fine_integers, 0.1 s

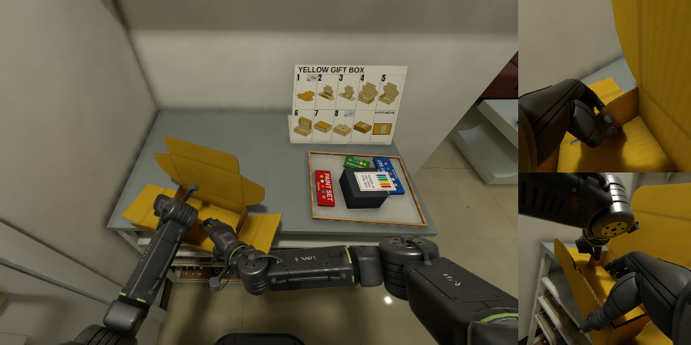R 384 142 829, 18 51 -84, 85 35 39, 81, tips 13 -10 103, 18 88 104, 4 90 105, -10 90 102, -23 86 87. L 528 275 799, 46 -6 -89, -30 -95 -9, 0, tips 18 -31 90, 16 -42 91, 6 -38 53, -9 -36 47, -18 -35 42. Base. Camera 128 1 1456, 63 0 -78, 0 -100 0
38376,14176,82895,-15086,-24821,-8336,8060,1332,-1023,10313,1755,8848,10444,363,8954,10489,-1030,8998,10232,-2348,8601,8680,52831,27497,79891,-29974,4893,-7442,0,1812,-3073,9033,1611,-4186,9147,590,-3780,5302,-856,-3596,4714,-1826,-3527,4244,0,0,0

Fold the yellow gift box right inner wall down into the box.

40493,11542,82830,-14949,-24844,-8253,8060,1248,-1092,10320,1726,8926,10394,364,8970,10487,-1024,9034,10167,-2386,8784,8562,52818,27471,79809,-29943,3960,-7359,37,1745,-4672,8076,2019,-2621,7897,587,-3735,5327,-905,-3543,4690,-1765,-3457,4309,4,0,-2
